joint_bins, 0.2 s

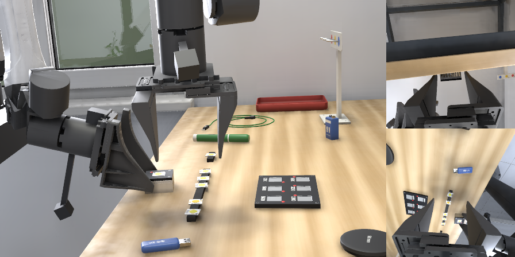R joints 17 47 64 68 83 -72, 503 -184 104, 0 13 -99, -100 1 0, 75. L joints 55 49 121 -54 141 20, 431 -19 16, 96 -2 -28, 3 100 1, 64. Camera 524 -793 262, -2 98 -21, 100 1 -7

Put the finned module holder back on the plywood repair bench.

114 126 125 135 126 114 255 121 111 119 185 111 150 217
